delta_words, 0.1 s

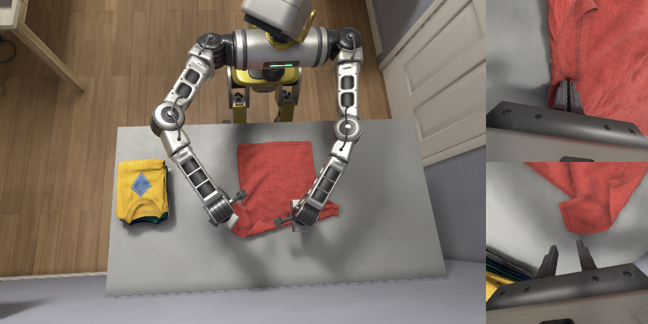R -34 991 74, 0 100 0, 80 0 -60, 36. L 236 1081 75, 0 100 3, -6 -3 100, 3. Base. Camera 1902, 4 96 26, 100 -4 0

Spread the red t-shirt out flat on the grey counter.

L right 1 up 12 near 5 tipnear 2 close 1 B500500500
